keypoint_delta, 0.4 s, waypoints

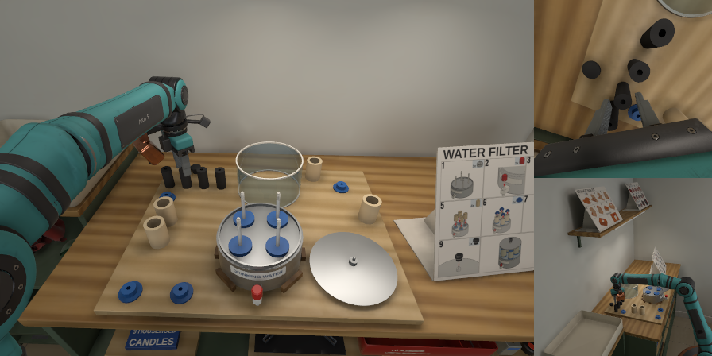R -247 485 681, 0 100 0, 62 0 -79, 42. Camera 573, 0 61 79, 100 -1 0

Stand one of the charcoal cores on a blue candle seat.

R500515500
